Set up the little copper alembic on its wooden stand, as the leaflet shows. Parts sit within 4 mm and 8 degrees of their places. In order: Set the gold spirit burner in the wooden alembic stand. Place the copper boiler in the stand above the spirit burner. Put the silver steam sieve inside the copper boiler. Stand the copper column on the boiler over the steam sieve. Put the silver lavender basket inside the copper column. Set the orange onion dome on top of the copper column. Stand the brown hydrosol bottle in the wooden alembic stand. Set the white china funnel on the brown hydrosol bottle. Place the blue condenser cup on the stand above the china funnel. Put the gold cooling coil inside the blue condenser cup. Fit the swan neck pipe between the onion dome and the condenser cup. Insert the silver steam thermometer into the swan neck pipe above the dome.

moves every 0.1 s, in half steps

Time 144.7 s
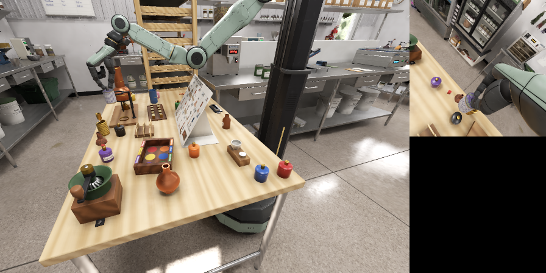C532 R388553446500600500418500443000t520543649i521570650m508553580r487550572e488528483

E448500
hold
hold
hold
hold
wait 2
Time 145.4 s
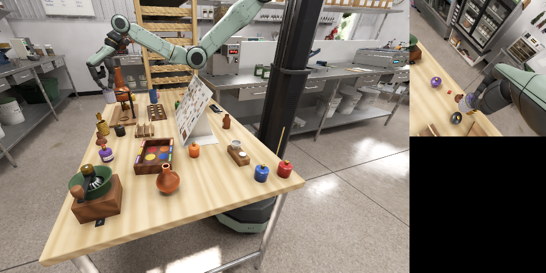C532 R388553446500600500418500443000t520543649i521570650m508553580r487550572e488528483

R497484507500502500500
R493470519500504500500
R483462545500508500500
R474464571500512500500
R467466588500516500500
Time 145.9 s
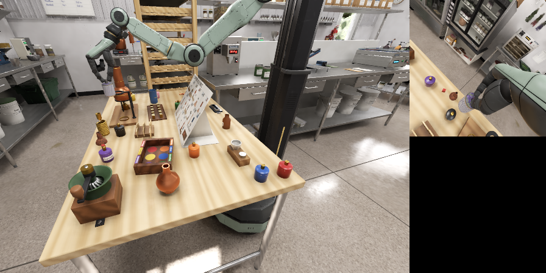C532 R384546455500600500415500448000t520543649i521570650m508553580r487550572e484525486

R464470595500518500500
R464470597500520500500
R464464595500520500500
R466464594502518500500
R468464596502518502500
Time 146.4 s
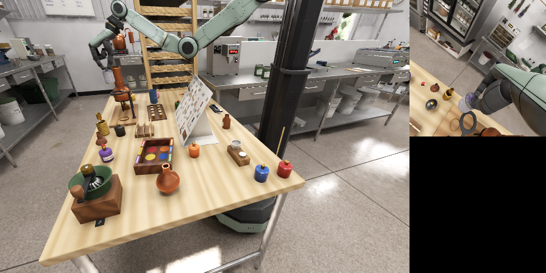C532 R374537481501600499407500464000t520543649i521570650m508553580r487550572e478517497

R468466598500520502500
R468468598500520500500
R468466596500520500500
R470466596500518502500
R472468597502518502500
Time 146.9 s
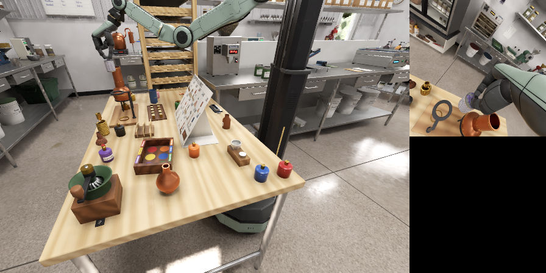C532 R365528508500600499402500482000t520543649i521570650m508553580r487550572e472506509

R473468599502520502500
R474470597500520502500
R475476591500518500500
R481490576502514500500
R486504555502510502500
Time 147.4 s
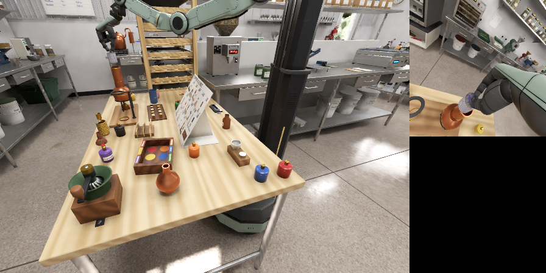C532 R359522532501600499400500498000t520543649i521570650m508553580r487550572e468491520

R492514528500506502500
R497514509
hold
R500502498502500502500
hold
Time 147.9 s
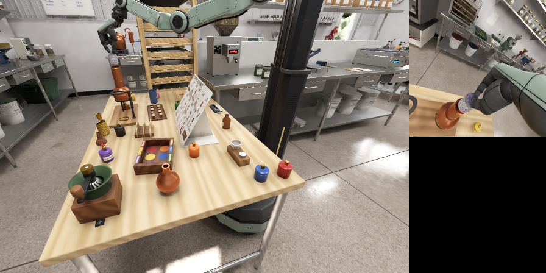C532 R357524538500600500400500501000t520543649i521570650m508553580r487550572e468491522

hold
hold
hold
hold
hold
R502498498
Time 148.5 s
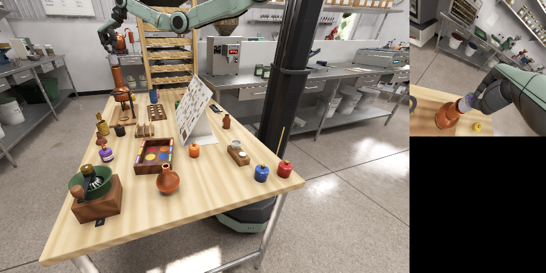C532 R357525538499600500400499501000t520543649i521570650m508553580r487550572e468491521

hold
hold
hold
R500506502
R500512502498500498500
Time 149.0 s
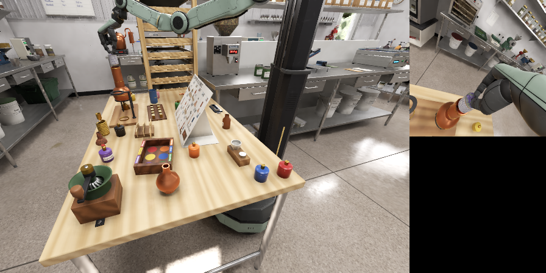C532 R357526538500600500400500501000t520543649i521570650m508553580r487550572e468491521

R500514500
R498512500
R500514498
R502518498
R500530500
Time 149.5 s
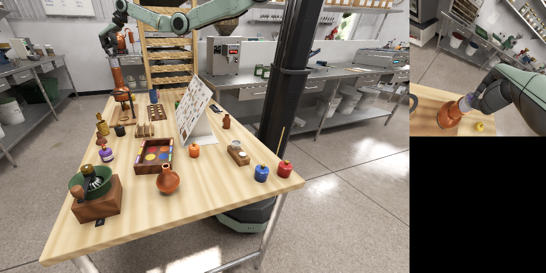C532 R357530537500600499400500501000t520543649i521570650m508553580r487550572e468492521

R500542500
R500550500
R500550500
R500544500
R500536500
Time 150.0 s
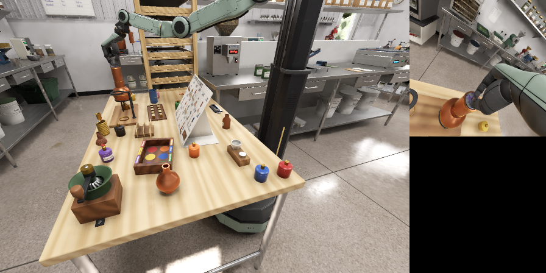C532 R357543537500600499400500501000t520543649i521570650m508553580r487550572e470496521

R502524500
R502514500
hold
hold
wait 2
R500498500t500504499i500495499
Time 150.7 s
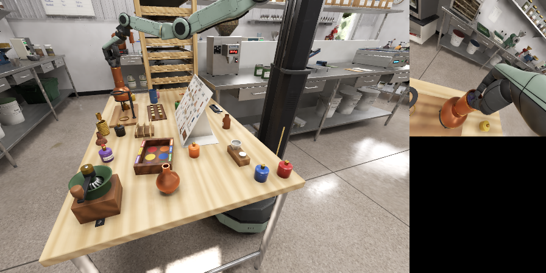C532 R357546537500600499400500501000t520543649i521570650m508553580r487550572e470497521

R500496500t500501500i500498500
R500492500t500499500i500501500
R500488500
R500484500t500499500
R502482500i500501500
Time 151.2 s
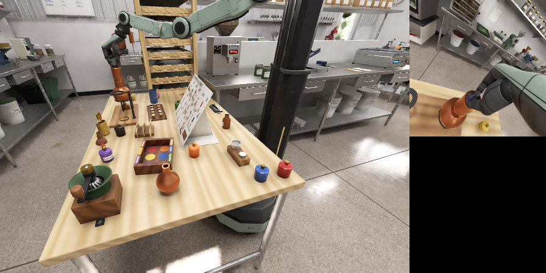C532 R357543538500600499400500501002t520541649i521572650m508553580r487550572e470497521

R502480500t500497500i500502500m500500502r500499502
R500480500m500498504r500499505
R500482500m500499506r500499506
R500488500m500500506r500499505
R500492500m500500503
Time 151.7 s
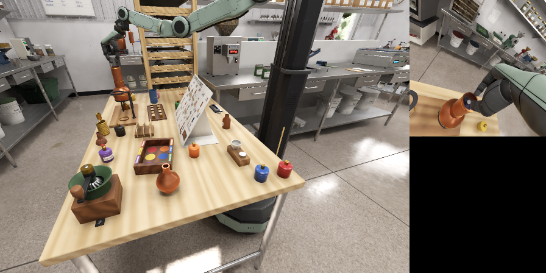C532 R357539538500600499400500501005t519539649i521574650m508552586r487549578e470496521

Rm500500503r500500502
R500500500r500500501
hold
R501500496t500499500i499501500
R507498481t500496500i499505500
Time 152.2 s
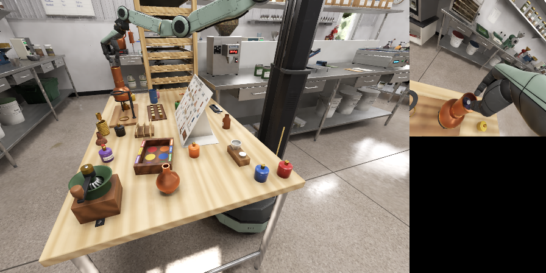C532 R357538537500600499400500501005t519538649i521574650m508552589r487548579e470496521

R514496459502496502500t500492500i499508500
R524496430504486501500t500490500i499510500
R530494408505478503500t500489500i499511500
R534496404507470503500t500489500i499511500
R533500410507464503500t500491500i499508500
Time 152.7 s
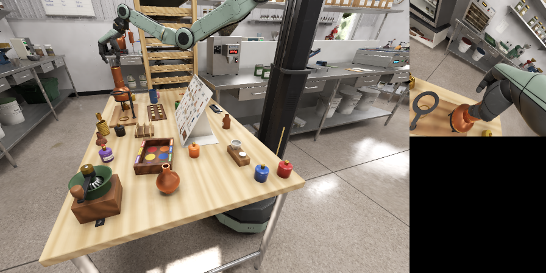C532 R364537518497600503401497486026t519525649i520588650m508552589r487548579e475510512

R530502421507462505500
R529504425505462505500
R529506427505462505500
R531510426505462505500
R533514424505462505500
